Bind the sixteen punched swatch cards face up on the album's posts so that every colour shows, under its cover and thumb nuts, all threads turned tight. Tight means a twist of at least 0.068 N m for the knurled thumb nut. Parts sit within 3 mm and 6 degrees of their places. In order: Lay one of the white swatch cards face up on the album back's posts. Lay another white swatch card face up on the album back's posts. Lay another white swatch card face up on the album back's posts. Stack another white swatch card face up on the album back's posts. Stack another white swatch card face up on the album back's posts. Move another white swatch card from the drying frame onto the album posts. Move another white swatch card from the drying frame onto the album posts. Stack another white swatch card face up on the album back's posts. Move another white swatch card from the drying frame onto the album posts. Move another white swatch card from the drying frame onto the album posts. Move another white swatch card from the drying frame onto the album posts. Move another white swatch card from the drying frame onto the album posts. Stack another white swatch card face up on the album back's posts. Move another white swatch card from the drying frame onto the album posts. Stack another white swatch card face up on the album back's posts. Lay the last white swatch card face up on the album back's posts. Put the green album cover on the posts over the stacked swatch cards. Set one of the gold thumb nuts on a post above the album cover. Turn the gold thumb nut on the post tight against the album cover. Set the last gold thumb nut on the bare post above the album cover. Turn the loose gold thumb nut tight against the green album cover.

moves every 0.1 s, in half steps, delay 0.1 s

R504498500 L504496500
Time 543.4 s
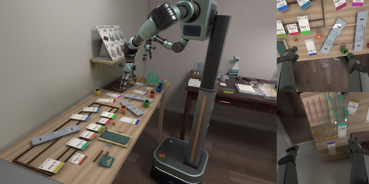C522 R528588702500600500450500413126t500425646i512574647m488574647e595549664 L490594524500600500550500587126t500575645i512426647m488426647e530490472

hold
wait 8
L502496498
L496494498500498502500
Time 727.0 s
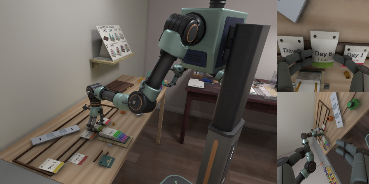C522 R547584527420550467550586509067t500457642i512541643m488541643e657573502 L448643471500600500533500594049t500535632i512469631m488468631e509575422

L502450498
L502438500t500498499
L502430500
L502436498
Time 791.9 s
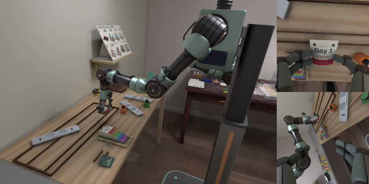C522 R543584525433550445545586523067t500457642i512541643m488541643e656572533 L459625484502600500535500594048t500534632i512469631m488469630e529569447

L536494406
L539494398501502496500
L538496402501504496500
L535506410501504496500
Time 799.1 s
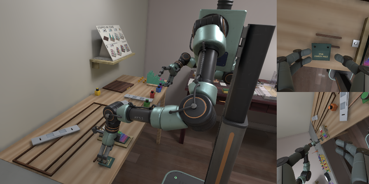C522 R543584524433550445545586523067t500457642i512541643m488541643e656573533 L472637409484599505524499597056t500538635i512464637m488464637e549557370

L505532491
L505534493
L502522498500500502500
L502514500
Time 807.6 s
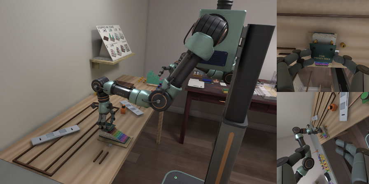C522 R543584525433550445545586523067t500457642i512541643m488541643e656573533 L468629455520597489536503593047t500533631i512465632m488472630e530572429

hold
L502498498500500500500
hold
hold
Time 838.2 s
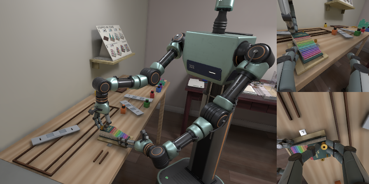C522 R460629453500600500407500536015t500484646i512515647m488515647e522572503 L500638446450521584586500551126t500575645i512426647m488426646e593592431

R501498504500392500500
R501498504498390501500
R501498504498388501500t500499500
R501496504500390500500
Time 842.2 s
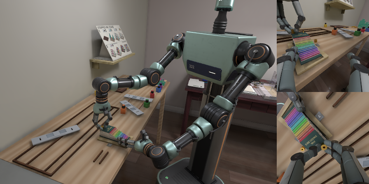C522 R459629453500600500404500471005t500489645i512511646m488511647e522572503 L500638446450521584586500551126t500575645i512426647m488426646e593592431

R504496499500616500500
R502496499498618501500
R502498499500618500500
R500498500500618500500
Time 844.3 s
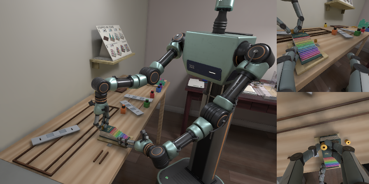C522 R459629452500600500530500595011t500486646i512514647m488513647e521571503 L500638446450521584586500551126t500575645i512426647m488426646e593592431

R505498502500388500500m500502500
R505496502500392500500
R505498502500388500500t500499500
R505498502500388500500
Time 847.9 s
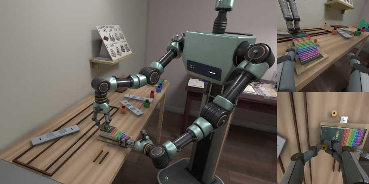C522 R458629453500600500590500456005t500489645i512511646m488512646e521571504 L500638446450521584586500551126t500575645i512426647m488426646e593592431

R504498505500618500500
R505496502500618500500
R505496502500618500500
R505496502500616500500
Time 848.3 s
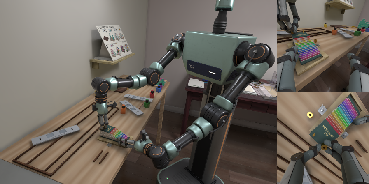C522 R459629454500600500527500404005t500489645i512511646m488512646e521572504 L500638446450521584586500551126t500575645i512426647m488426646e593592431

R504498500500616500500
R504498500500618500500
R504496500500616500500
R504496500500618500500
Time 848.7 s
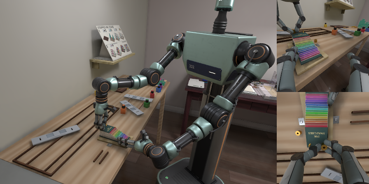C522 R459629454500600500448500414005t500489645i512511646m488512646e522572504 L500638446450521584586500551126t500575645i512426647m488426646e593592431

R504498499500618500500
R504498499500618500500
R504496499500616500500
R504496499500618500500
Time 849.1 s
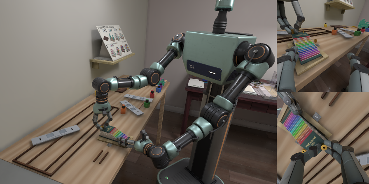C522 R460629453500600500402500482005t500489645i512511646m488512646e522572503 L500638446450521584586500551126t500575645i512426647m488426646e593592431

R502496499500616500500
R502498499500618500500
R500498500500618500500
R500498500500618500500
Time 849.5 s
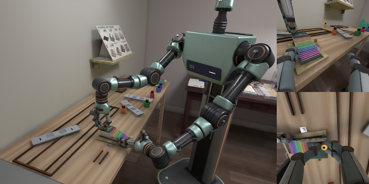C522 R459629453500600500420500560005t500489645i512511646m488512646e521571503 L500638446450521584586500551126t500575645i512426647m488426646e593592431

R501496502500618500500
R501498502500618500500
R501498502500614500500
R501496502501614502500
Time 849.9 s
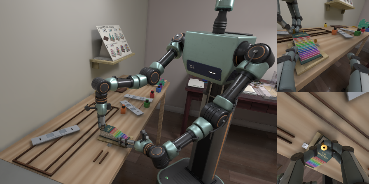C522 R459629453500600500490500600005t500489645i512511646m488512646e521571503 L500638446450521584586500551126t500575645i512426647m488426646e593592431

R501496502501618502500
R501498502500608500500
R501498502500572500500
R501498502500528500500
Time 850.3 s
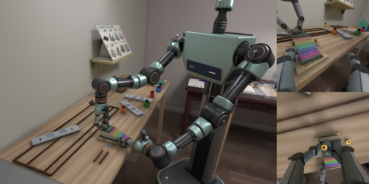C522 R459629453500600500563500578005t500489645i512511646m488512646e521570503 L500638446450521584586500551126t500575645i512426647m488426646e593592431

hold
hold
R503496503500496500500t500507497i500494498m500494498
R503496503500486500500t500503499i500498499m500498499
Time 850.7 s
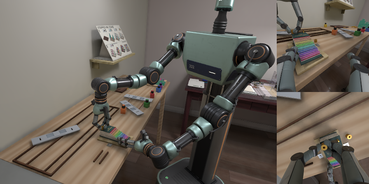C522 R458629453500600500567500574005t500489645i512511646m488512646e521570503 L500638446450521584586500551126t500575645i512426647m488426646e593592431

R503496503498450501500t500499500i500501500m500501500
R503498503498412501500t500498500i500502500m500502500
R505498502500392500500t500497500i500503500m500503500
R505498502500388500500t500497500i500503500m500503500
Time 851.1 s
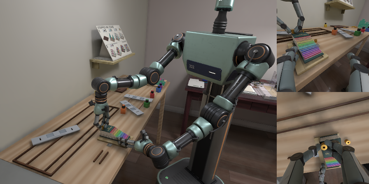C522 R459629453500600500529500596010t500486646i512513647m488513647e521571503 L500638446450521584586500551126t500575645i512426647m488426646e593592431

R505498502500392500500m500503500
R505498502500392500500m500501500
R505496502500388500500
R505498502500388500500t500499500
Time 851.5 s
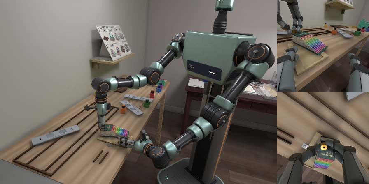C522 R459629453500600500454500589015t500484646i512515647m488516647e521571503 L500638446450521584586500551126t500575645i512426647m488426646e593592431

R504498505498388501500i500501500
R504498505498390501500
R504498505500390500500
R503496503500388500500
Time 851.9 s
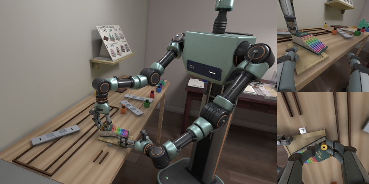C522 R460629453500600500404500528016t500483646i512516647m488516647e522572504 L500638446450521584586500551126t500575645i512426647m488426646e593592431

R501496504500392500500
R500496504500390500500
R501498504500390500500
R501498502500390500500
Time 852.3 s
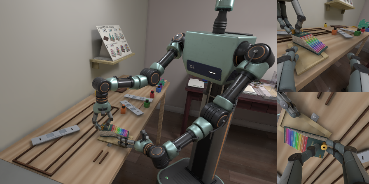C522 R459629454501600500412501453016t500483646i512516647m488516647e522572504 L500638446450521584586500551126t500575645i512426647m488426646e593592431

R501498502500390500500
R499496503498390501500
R500498504498388501500
R501498504500390500500
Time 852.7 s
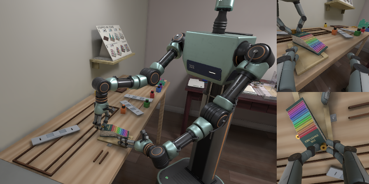C522 R459629454500600500472500404016t500483646i512516647m488516647e521572504 L500638446450521584586500551126t500575645i512426647m488426646e593592431

R501498502500390500500
R500496500500388500500
R500498500500388500500
R500498500500392500500
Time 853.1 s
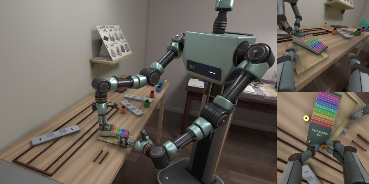C522 R459629454500600500548500412016t500483646i512516647m488516647e521571504 L500638446450521584586500551126t500575645i512426647m488426646e593592431

R502498499500388500500
R502496499500388500500
R502498499498390501500
R502498499498388501500t500505500i500496500m500496500
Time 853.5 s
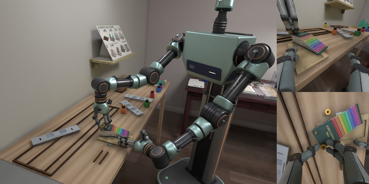C522 R458629454500600500596500472016t500483646i512516647m488516647e521571503 L500638446450521584586500551126t500575645i512426647m488426646e593592431

R503498501500390500500i500495500m500495500
R502496499501396502500t500506500i500495500m500495500
R503496501501436502500t500501500i500497500m500499500
R503498501500484500500t500504498i500496498m500498499
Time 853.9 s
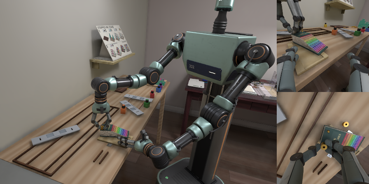C522 R458629453500600500590500544008t500487646i512513647m488512647e521571503 L500638446450521584586500551126t500575645i512426647m488426646e593592431

R503498503500514500500t500508496i500494497m500496498
R503498503500532500500m500495498
R503498503500564500500t500508497i500494498m500494498
R503496503500596500500
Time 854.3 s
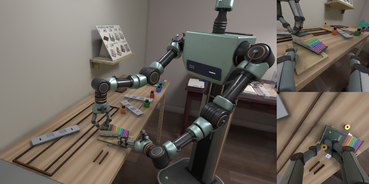C522 R458629453500600501595500532006t500488645i512512646m488511646e521571503 L500638446450521584586500551126t500575645i512426647m488426646e593592431

R501496504500614500500m500495498
R501498504500616500500t500508497i500493498m500494498
R503498503500614500500t500509496i500492497
R504496505501618502500t500510495m500492497
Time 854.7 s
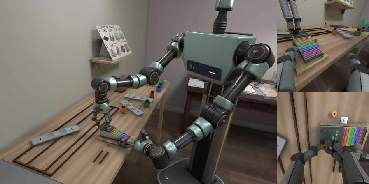C522 R458629454500600500589500455006t500488645i512512647m488511646e521571504 L500638446450521584586500551126t500575645i512426647m488426646e593592431

R504496505501616502500
R505498502500618500500t500510496i500492497
R505498502500618500500
R505498502500616500500
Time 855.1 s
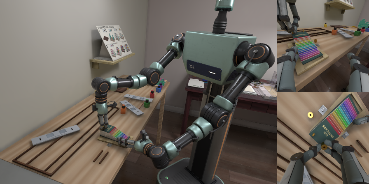C522 R459629454500600500528500404005t500489645i512512647m488511646e521571504 L500638446450521584586500551126t500575645i512426647m488426646e593592431

R505498502500618500500
R504498500498618501500
R504498500500618500500
R504496500500616500500
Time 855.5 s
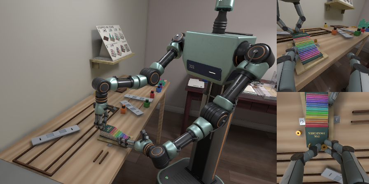C522 R459629454500600500448500415005t500489645i512512647m488511646e522572504 L500638446450521584586500551126t500575645i512426647m488426646e593592431

R504496499500618500500
R504498499500616500500
R504498499500618500500
R504496499500616500500
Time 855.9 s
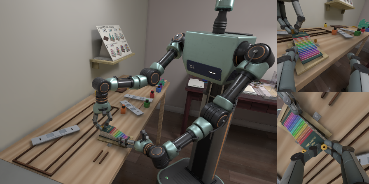C522 R459629454501600500402501481005t500489645i512512647m488511646e522572504 L500638446450521584586500551126t500575645i512426647m488426646e593592431

R502496499501618502500
R502496499501616502500
R502498499500616500500
R500498500500618500500
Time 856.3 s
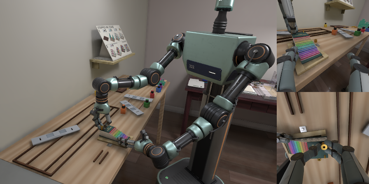C522 R459629453500600500419500559005t500489645i512512647m488511646e522572503 L500638446450521584586500551126t500575645i512426647m488426646e593592431

R498496501500618500500
R501496502500616500500
R501498502498618501500
R501498502500618500500
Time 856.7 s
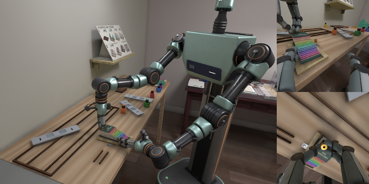C522 R459629453500600500489500599005t500489645i512512647m488511646e521571503 L500638446450521584586500551126t500575645i512426647m488426646e593592431

R501498502500618500500
R501496502500610500500
R501498502500570500500
R501498502500530500500
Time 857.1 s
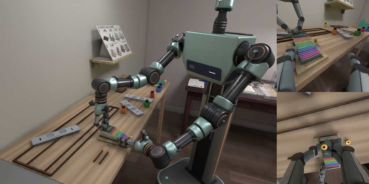C522 R459629453500600500563500578005t500489645i512512647m488511646e521571503 L500638446450521584586500551126t500575645i512426647m488426646e593592431

Rt500508497m500494498
Rt500506497i500494497m500495498
Rt500505498i500495498m500497499
R503496501500496500500t500502499i500498499m500499499
R503496501500484500500t500499500i500501500m500501500
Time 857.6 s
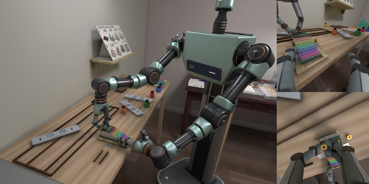C522 R458629453500600500566500575007t500488645i512512646m488511646e521570503 L500638446450521584586500551126t500575645i512426647m488426646e593592431

R503496501500450500500t500498500i500502500m500502500
R504496500500414500500t500497500i500503500m500503500
R504498500500392500500i500503500m500503500
R505498502498390501500
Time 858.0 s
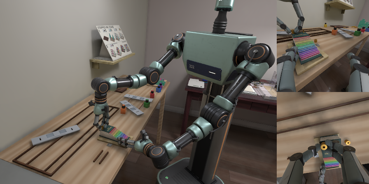C522 R459629453500600500529500596012t500485646i512515647m488514646e521570503 L500638446450521584586500551126t500575645i512426647m488426646e593592431

R505498502498390501500t500499500i500501500
R505498502500390500500t500499500m500501500
R505498502500388500500t500499500
R505496502500388500500t500499500
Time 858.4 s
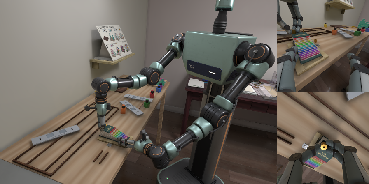C522 R459629453500600500454500589015t500484646i512516647m488515646e521571503 L500638446450521584586500551126t500575645i512426647m488426646e593592431

R504498505500388500500
R504498505500390500500
R504498505500390500500
R503496503498390501500
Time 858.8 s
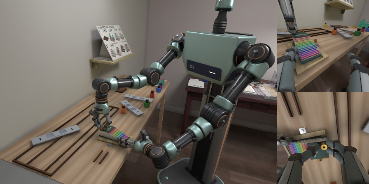C522 R459629453500600500405500530016t500483646i512516647m488516646e522572503 L500638446450521584586500551126t500575645i512426647m488426646e593592431

R501498504498388501500
R501498504500388500500
R501498504500388500500
R501496504500388500500
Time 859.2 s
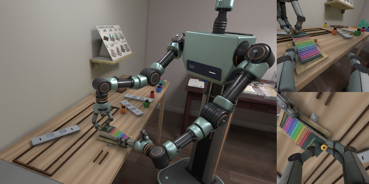C522 R459629454500600500412500453016t500483646i512516647m488516646e522572504 L500638446450521584586500551126t500575645i512426647m488426646e593592431

R500496504500388500500
R499496503500390500500
R499498503500390500500
R501498502500388500500
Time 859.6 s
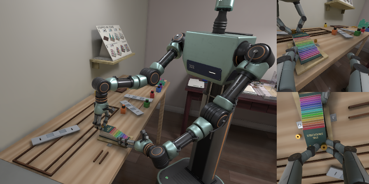C522 R459629454501600500472500404016t500483646i512516647m488516646e521571504 L500638446450521584586500551126t500575645i512426647m488426646e593592431

R501498502500388500500
R501498502500390500500
R501498502500392500500
R500498500498388501500
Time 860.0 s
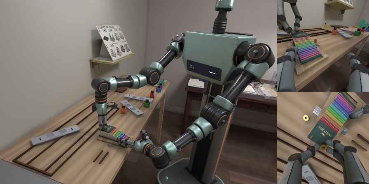C522 R458629454500600501548500413016t500483646i512516647m488516646e521571504 L500638446450521584586500551126t500575645i512426647m488426646e593592431

R500496500498390501500
R502498499500390500500
R502498499500390500500
R502498499500390500500t500504500i500496500m500496500
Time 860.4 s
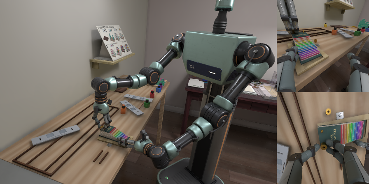C522 R458629454500600500596500473016t500483646i512516647m488516646e520570503 L500638446450521584586500551126t500575645i512426647m488426646e593592431

R502496499500390500500t500505500i500495500
R504496499500398500500t500505500i500495500m500495500
R504496500498438501500t500505500i500495500m500495500
R503498501499482503500t500503499i500498499m500499499
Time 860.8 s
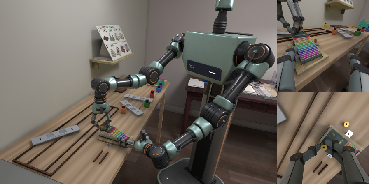C522 R458629453500600500589500546008t500487646i512512647m488512647e521570503 L500638446450521584586500551126t500575645i512426647m488426646e593592431

R503498503501514502500t500507497i500495498m500496498
R503498503500532500500t500511494i500492496m500493496
R501498504500562500500t500512494i500491496m500491496
R501498504500590500500i500491496m500491497
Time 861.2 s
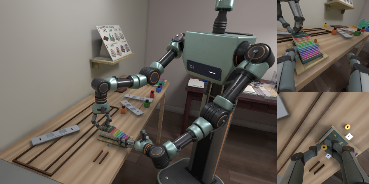C522 R458629453500600500595500532005t500489645i512511646m488511646e521571503 L500638446450521584586500551126t500575645i512426647m488426646e593592431

R501496504500606500500
R503496503500612500500
R503496503500610500500
R504498505500612500500
